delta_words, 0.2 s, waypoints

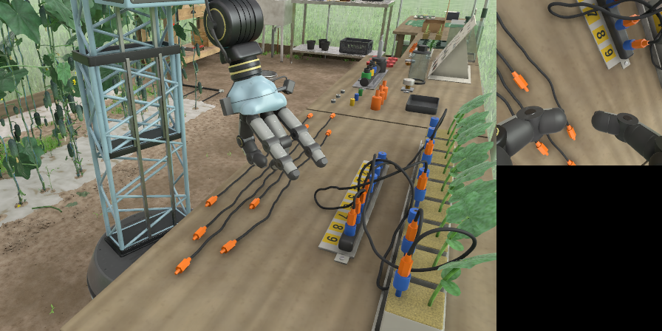R 44 355 697, 25 94 -21, 49 -31 -81, 27, tips 0 -26 158, 30 125 157, 0 24 160, -30 124 158. Base. Camera 495, 0 45 89, 100 -1 0

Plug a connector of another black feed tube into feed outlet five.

R left 10 down 10 away 30 tipaway 2 ccw 13 tipleft 8 open 1t500499499i500500501m500500500r500501499 B500500500
